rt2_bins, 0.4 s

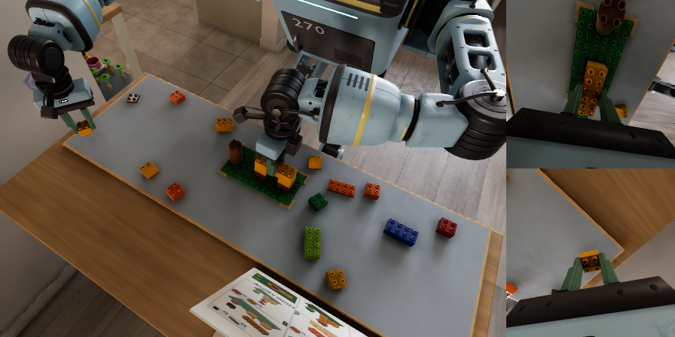R 645 -407 66, -1 -1 -100, 82 -58 0, 30. L 495 69 74, 2 0 -100, -100 0 -2, 30. Base. Camera 877 240 660, -49 -29 -82, -53 85 1

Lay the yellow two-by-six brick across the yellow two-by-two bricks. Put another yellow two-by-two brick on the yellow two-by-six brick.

0 128 128 128 128 128 128 255 128 128 137 129 129 128 150 128 128 128
